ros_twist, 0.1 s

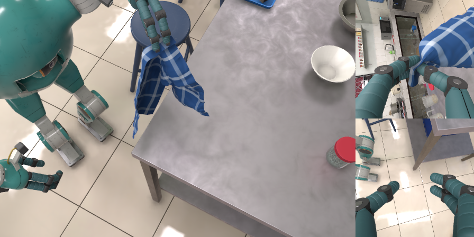R 447 -169 871, 7 52 -85, 98 14 17, 50, tips 0 -34 145, 12 33 146, -12 33 147. L 525 178 1165, 86 -31 -40, -38 13 -92, 0, tips 0 11 144, 12 0 147, -12 -12 144. Camera 852 -93 1723, -29 29 -91, 70 72 0

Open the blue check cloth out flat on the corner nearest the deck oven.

right_twist: {linear: {x: 0.000, y: 0.000, z: 0.000}, angular: {x: 0.00, y: 0.00, z: 0.00}}
right_gripper: {position: 0.049}
right_thumb: {thumb_x: 0.000, thumb_y: 0.000, thumb_z: 0.000}
right_index: {index_x: 0.000, index_y: 0.000, index_z: 0.000}
right_middle: {middle_x: 0.000, middle_y: 0.000, middle_z: 0.000}
left_twist: {linear: {x: 0.000, y: 0.000, z: 0.000}, angular: {x: 0.00, y: 0.00, z: 0.00}}
left_gripper: {position: 0.000}
left_thumb: {thumb_x: 0.000, thumb_y: 0.000, thumb_z: 0.000}
left_index: {index_x: 0.000, index_y: 0.000, index_z: 0.000}
left_middle: {middle_x: 0.000, middle_y: 0.000, middle_z: 0.000}
